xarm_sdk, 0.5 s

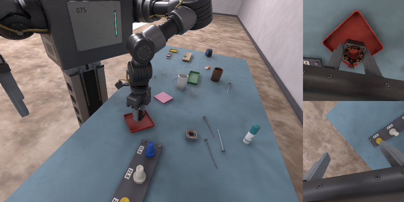R 487 -404 336, 0 0 -100, 0 100 0, 110. L 386 -6 45, 0 1 -100, -28 96 0, 42. Base. Camera 745 -339 496, -53 60 -61, 71 70 7
right.set_servo_cartesian([487.3, -403.8, 335.6, -180.0, 0.0, 179.9])
right.set_gripper_position(850)
left.set_servo_cartesian([385.5, -6.3, 45.3, 179.7, 0.2, -163.5])
left.set_gripper_position(322)
base.move(0.0, 0.0, 0.0)

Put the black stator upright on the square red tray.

right.set_servo_cartesian([487.1, -404.0, 335.6, -180.0, -0.1, 179.9])
left.set_servo_cartesian([385.6, -6.9, 36.0, 179.8, 0.3, -163.5])
left.set_gripper_position(245)
base.move(0.1, 0.0, 0.0)
